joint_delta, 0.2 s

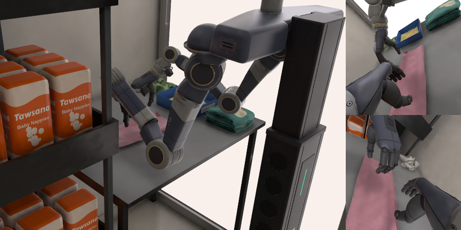R joints -15 36 -4 77 25 -80 -34, 547 30 891, 2 3 -100, 56 83 4, 54, tips 15 13 125, 21 81 125, 4 81 125, -13 82 121, -28 84 109. L joints 32 23 -27 99 45 -96 -50, 464 158 890, 2 -3 -100, -50 87 -4, 54, tips 15 -13 124, 21 -81 125, 4 -81 126, -13 -82 121, -27 -84 110. Torso joints 594. Base. Camera -556 1014 1560, 61 -66 -44, -71 -70 6

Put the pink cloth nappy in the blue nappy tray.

R500526492436549503415501t500499500i500501500m500501500l501501500 L488501486476521495451501t500501500i500499500m500499500r500500500l500500500 B500500500
